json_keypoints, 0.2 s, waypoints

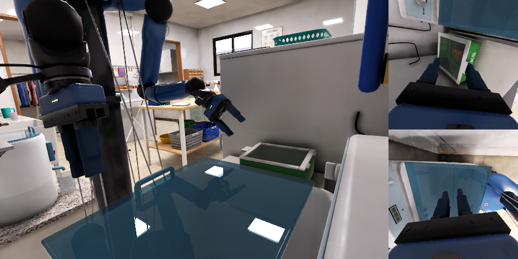R 440 -309 219, 20 -5 -98, -96 -23 -19, 22. L 424 208 180, 76 0 -65, -65 1 -76, 62. Base. Camera 766 -429 339, -62 75 -22, 77 63 -6
{"right": {"points": [415.9, -302.4, 336.0, 460.2, -303.8, 222.5, 420.3, -313.3, 214.7]}, "left": {"points": [332.5, 208.0, 257.1, 397.5, 207.9, 148.1, 450.7, 207.1, 211.0]}, "base": [0.0, 0.0, 0.000]}

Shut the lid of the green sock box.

{"done": true}
